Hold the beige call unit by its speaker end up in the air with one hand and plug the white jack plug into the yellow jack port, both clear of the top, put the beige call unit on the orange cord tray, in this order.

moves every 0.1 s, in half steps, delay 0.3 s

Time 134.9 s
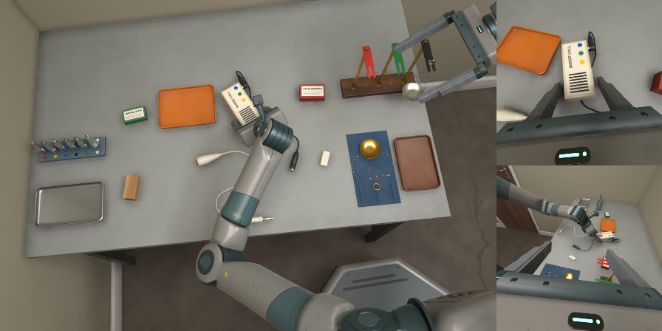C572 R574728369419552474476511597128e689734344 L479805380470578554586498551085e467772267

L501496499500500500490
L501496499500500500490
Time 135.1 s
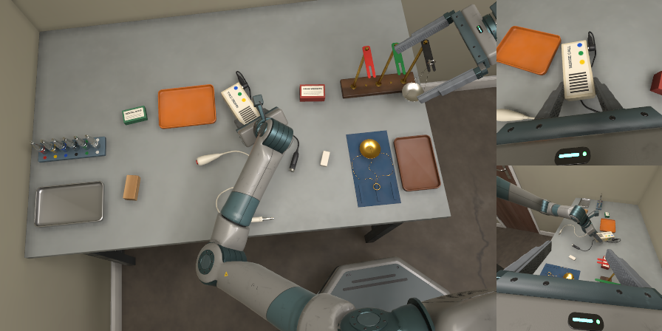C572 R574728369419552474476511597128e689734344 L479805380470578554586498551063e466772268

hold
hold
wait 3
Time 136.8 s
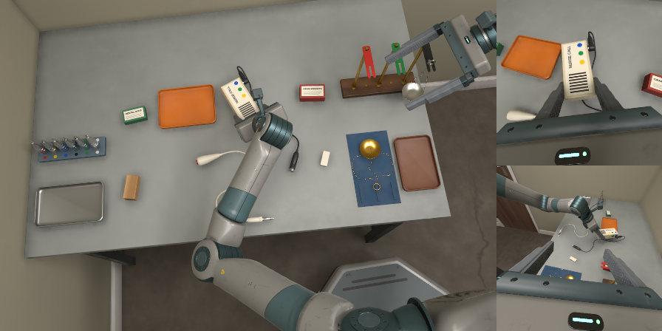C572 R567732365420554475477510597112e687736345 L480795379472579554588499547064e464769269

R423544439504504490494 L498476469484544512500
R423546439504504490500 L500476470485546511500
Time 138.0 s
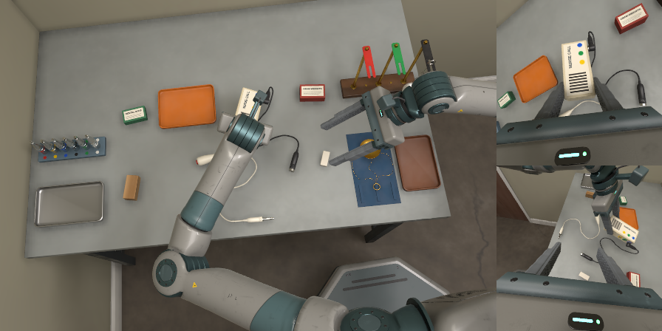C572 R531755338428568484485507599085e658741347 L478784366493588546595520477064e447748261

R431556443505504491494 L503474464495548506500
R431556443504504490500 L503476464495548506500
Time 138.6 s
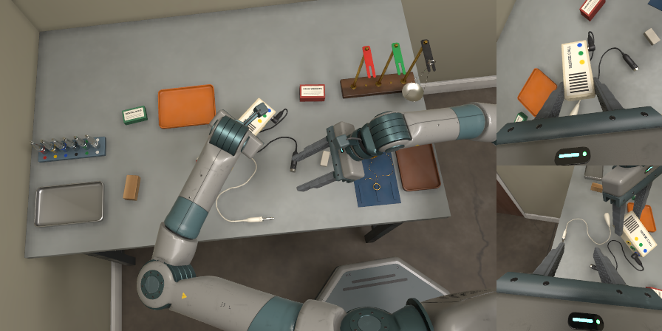C572 R512770323434574489488504599064e638745344 L479779357506591540574523437064e442740256

R432560444504504493495 L505474462500550503500
R434560445504504493500 L502474462500548503500
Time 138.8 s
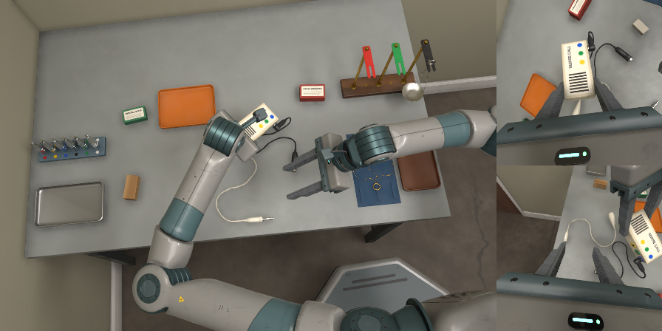C572 R506775318435576490489503599059e631747341 L479778354510592538564523427064e440738254

R437558448504504493497 L504476460501548501500
R444552452504504493500 L504476463503546503500
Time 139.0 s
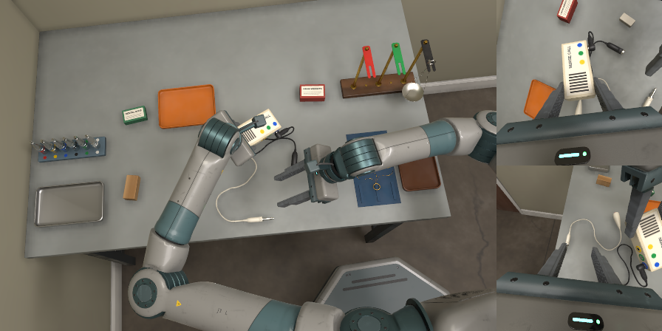C572 R500780314437578492490502599054e624748339 L479776351514592536553524418064e439735252

R453544460505502494500 L505478467503542503500
R466532472504502496500 L504482474501532501500
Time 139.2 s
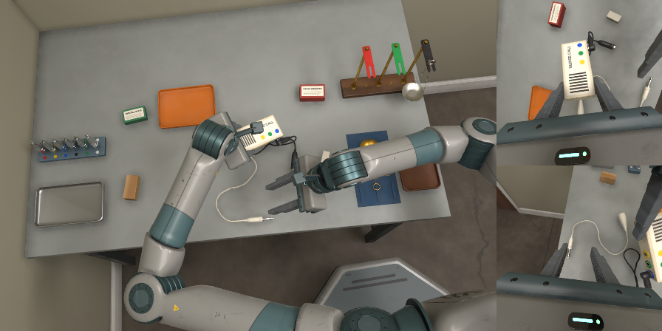C572 R494785310439579493491502600051e618750335 L479774348518593534541524412064e438733249

R478522480 L503486481500522500500
L504490490500512500500
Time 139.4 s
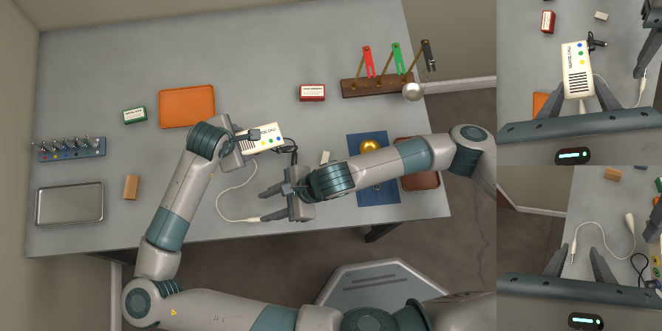C572 R491789307440580494492501600051e612751332 L479773346520592532532525408064e437731247

hold
hold
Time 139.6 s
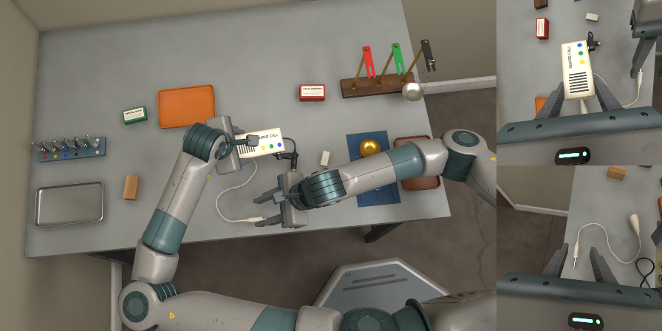C572 R487792303442581496493500600051e607752329 L479771343523592530520526405064e436730246

R503498497 L503496497
L503496497501500499500
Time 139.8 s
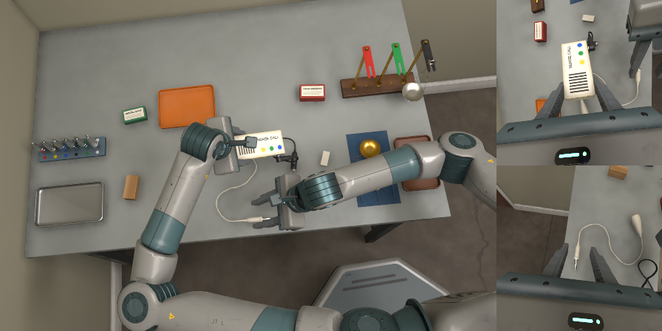C572 R486793303442582496493500600051e606752328 L479771343525593529517525405064e436730245

hold
L501496499
hold
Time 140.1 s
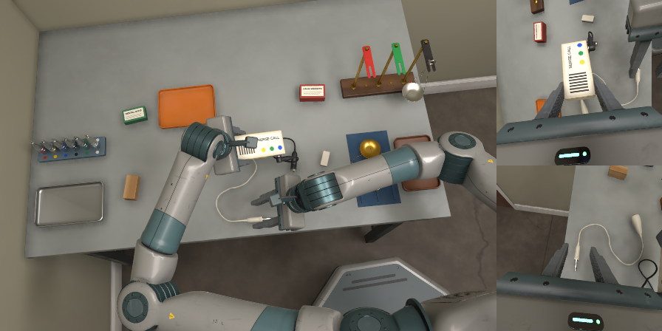C572 R486793303442581496493500600051e606752327 L479771343524593529516526405064e436730245

hold
hold
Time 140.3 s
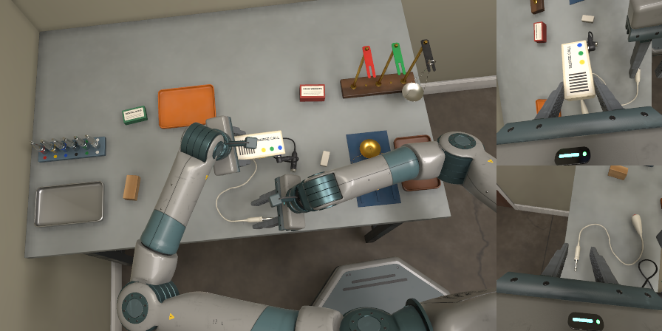C572 R486793303442581496493500600051e606752327 L479771343525592529516526405064e436729245

R503496497
R504494496
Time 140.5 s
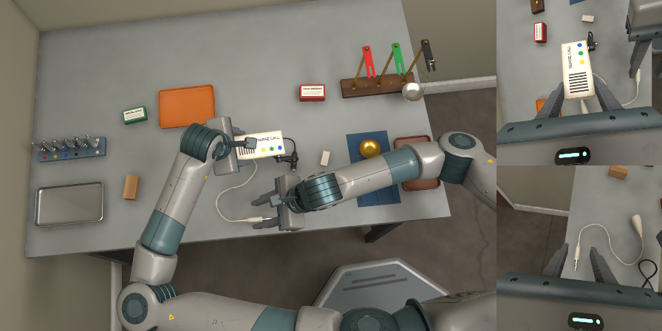C572 R486793303442581496493500600051e606752327 L479771343525592529516526405064e436729245

hold
R504496498
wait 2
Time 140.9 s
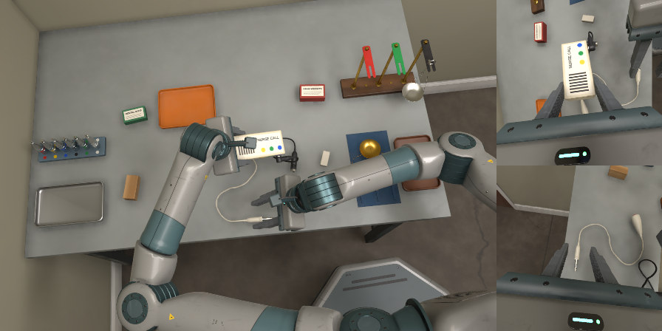C572 R486793303442581496493500600051e606752327 L479771343525592529516526405064e436729245

R500506497500500500497
R497518497500500500490
R490536496
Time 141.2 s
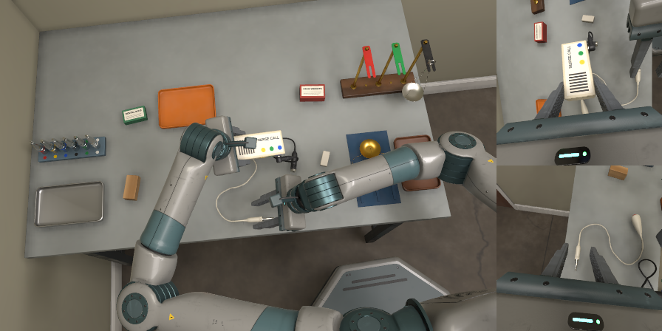C572 R486793303442581496493500600051e606752328 L479771343525592529516526405064e436729245

R483552498500500500494
R481560497
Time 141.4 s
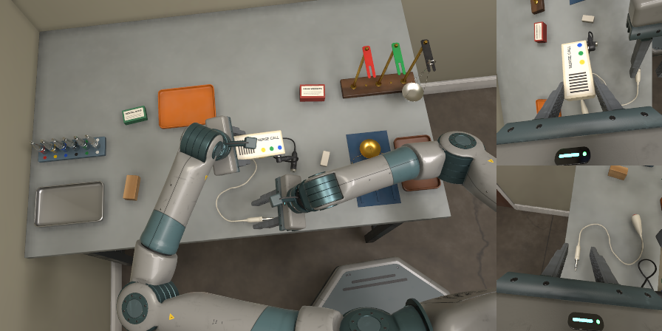C572 R486793303442581496493500600048e606752328 L479771343525592529516526405064e436729245

R483558498500500500497
R489542498
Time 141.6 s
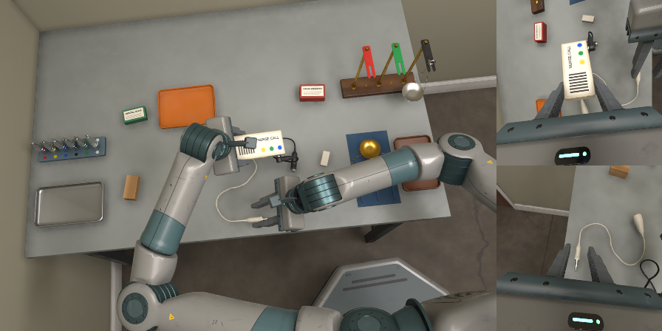C572 R485796302442581496493500600041e606753327 L479771343525592529516526405064e436729245

R493526499
R499512499
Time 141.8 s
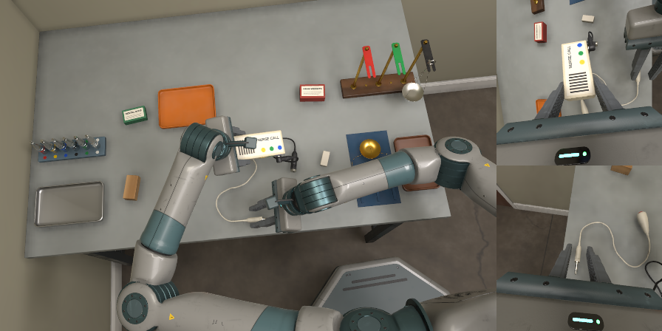C572 R483801302442582496493500600035e604755325 L479771343525592529516526405064e436729245

hold
hold
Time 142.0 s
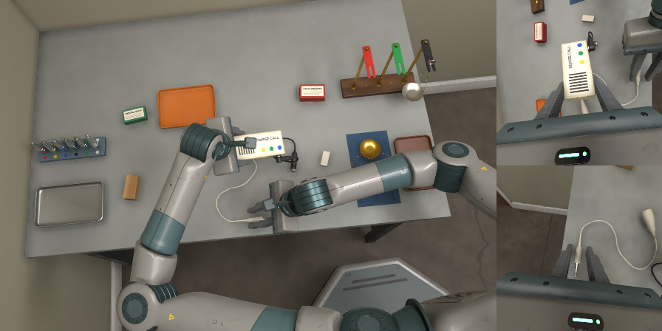C572 R482805302443582496493500600032e604757323 L479771343525592529517526405064e436729245

hold
R501498499500500500468
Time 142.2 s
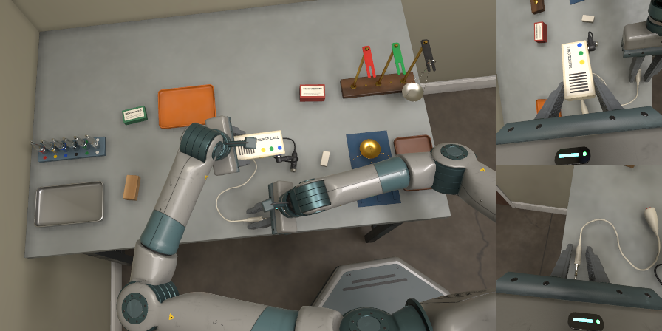C572 R481807302443582496493500600032e603758322 L479771343525592529516526405064e436729245

hold
hold
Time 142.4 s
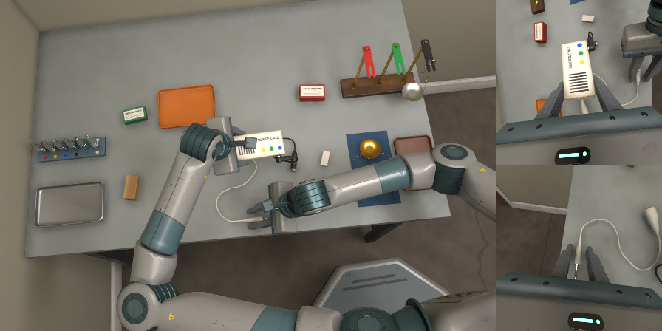C572 R481807302442582496493500600032e604758322 L479771343525592529516526405064e436729245

hold
hold
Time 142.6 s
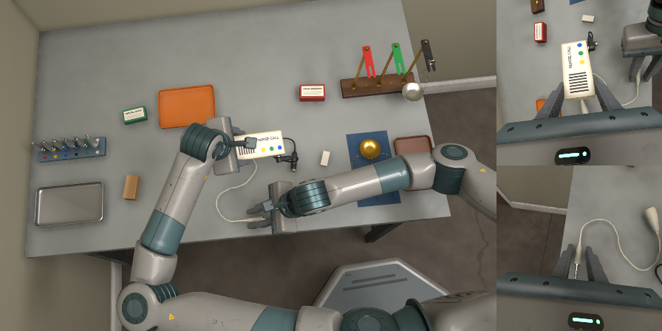C572 R481807302442582496493500600014e604758322 L479771343525592529516526405064e436729245

hold
hold
R503486497
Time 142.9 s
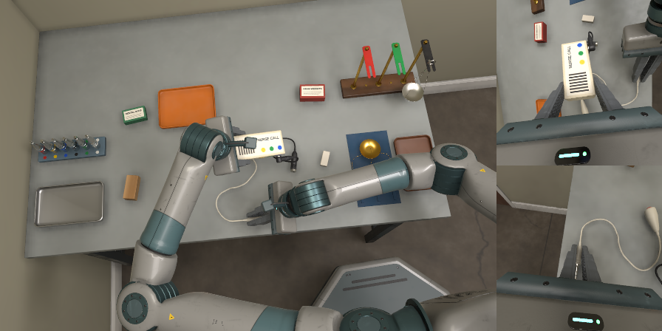C572 R481807302443582496493500600012e603758322 L479771343525592529516526405064e436729245

R503472497
R504452498501498501500
R503440500503492503500
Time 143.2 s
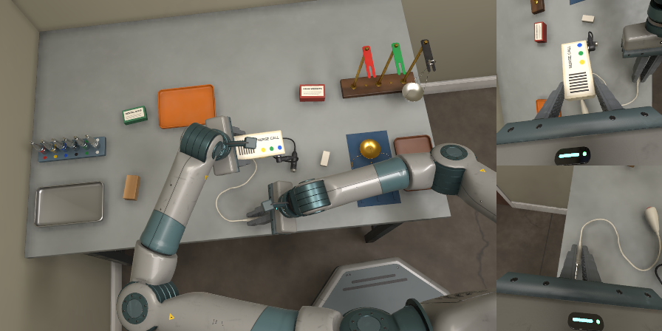C572 R481807302443582496493500600012e603758322 L479771343525592529516526405064e436729245

R506438503507484501500
R509446505510474501500
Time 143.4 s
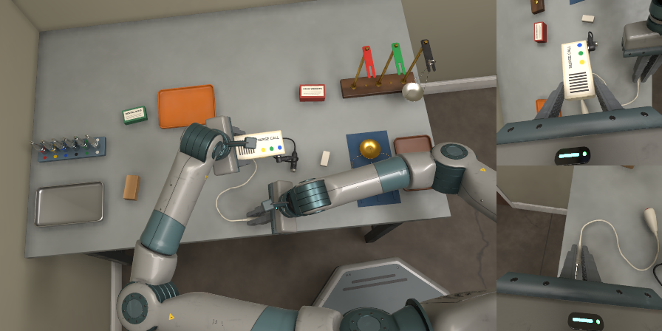C572 R481805302443582496493500600012e603757323 L479771343525592529516526405064e436729245

R510460507513466501500
R513472509516458501500
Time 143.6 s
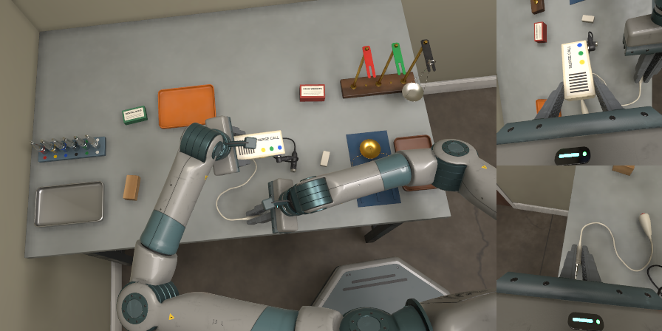C572 R481800302442581495491499600012e603755324 L479771343525592529516526405064e436729245

R513482509516456501500
R515484511517454502500
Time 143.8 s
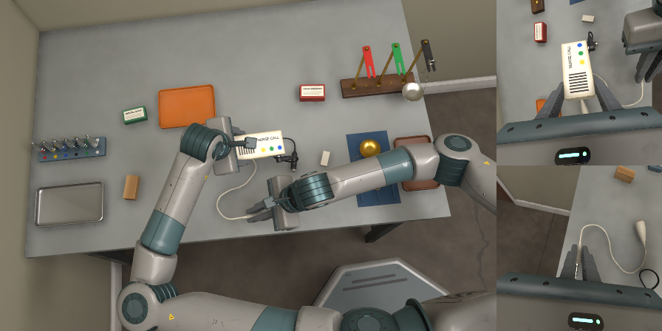C572 R482796303442582494484496599012e603752326 L479771343525592529516526405064e436729245

R513484509516454503500
R513484509517452505500 L503496497
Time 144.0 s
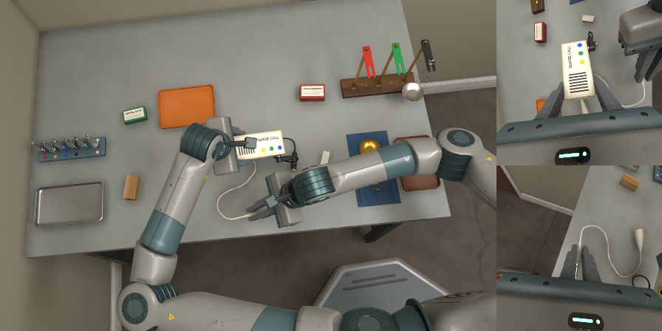C572 R483794304443582491472492596012e604749328 L479771343525592529516526405064e436729245

R513484509517452505500
R515484511516452506500
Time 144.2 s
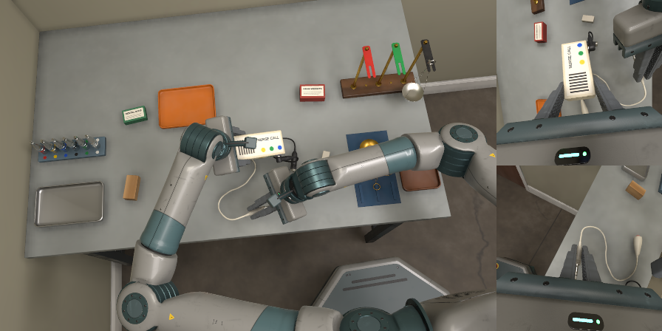C572 R484793305444582488463489592012e604746330 L479771343525592529516526405064e436729245

R515484511516454506500
R515484511515454508500
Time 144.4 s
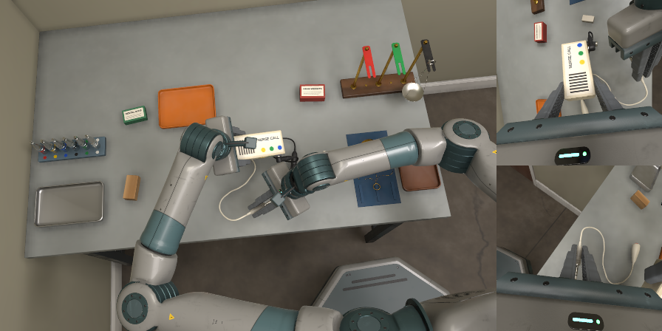C572 R484792305445582484452484586012e605744332 L479771343525592529516526405064e436729245

R515484511515454508500
R516484509515454508500
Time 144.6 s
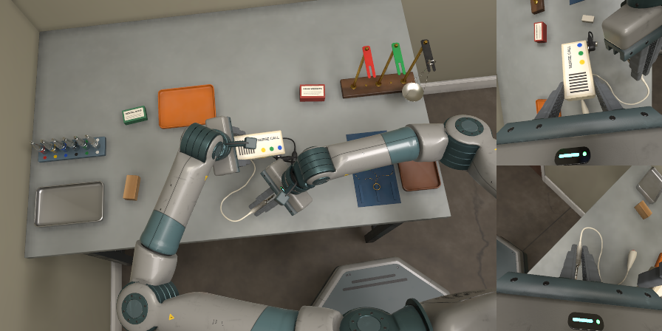C572 R486791307446582480438478576012e606742333 L479771343525592529516526405064e436729245

R515484511516454509500
R515484508515452511500
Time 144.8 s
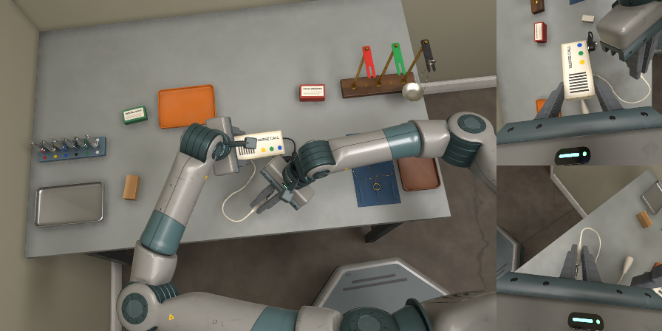C572 R487790308447582477430474566012e606740334 L479771343525592529516526405064e436729245

R515484508515452511500
R516484509513454512500
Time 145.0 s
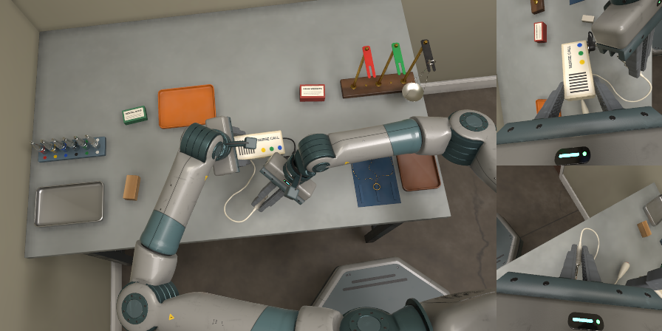C572 R488789309449582473422470555012e607739335 L479771343525592529516526405064e436729245

R516484509515454513500
R515484511513454515500
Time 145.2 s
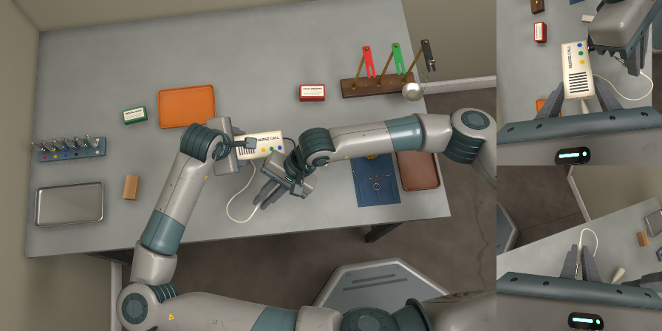C572 R489788310450581470417465543012e607738335 L479771343525592529516526405064e436729245

R516484509513454515500
R516484509513454515500
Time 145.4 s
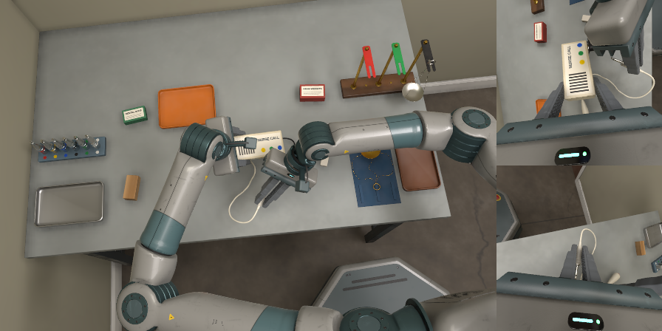C572 R490787310452581467413461531012e607737336 L479771343525592529516526405064e436729245

R516484509513454515500
R516484509512454516500
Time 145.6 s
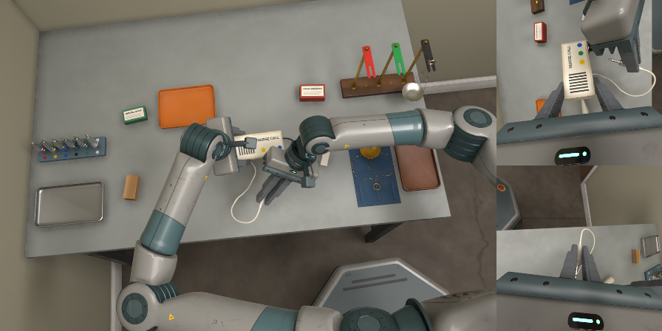C572 R491786311453580464412456518012e608737336 L479771343525592529516526405064e436729245

R515484511512456516500
R513484512511458515500
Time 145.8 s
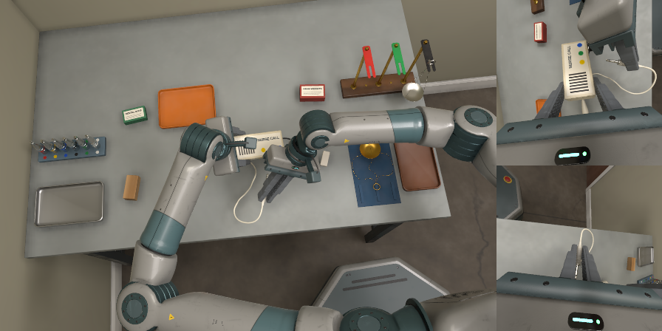C572 R492784312454580461412452505012e608736336 L479771343525592529516526405064e436729245

R509484517509466514500
R507484519506474511500
